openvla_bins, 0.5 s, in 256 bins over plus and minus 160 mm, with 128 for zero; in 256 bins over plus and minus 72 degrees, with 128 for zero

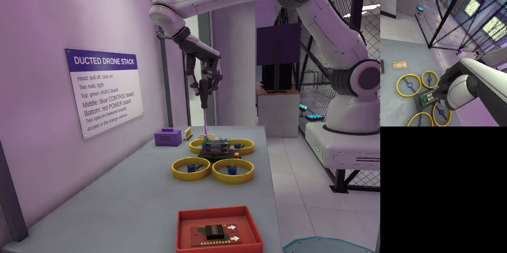R 49 -137 829, 7 97 23, 91 -16 39, 22, tips 21 44 176, 34 87 178, 9 88 177, -14 61 79, -31 60 72. Base. Camera 1215, -8 -97 -25

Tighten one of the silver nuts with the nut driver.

128 124 127 126 107 123 14 127 117 133 130 135 130 128 133 131 128 128 128 128 128 128 128 128 128
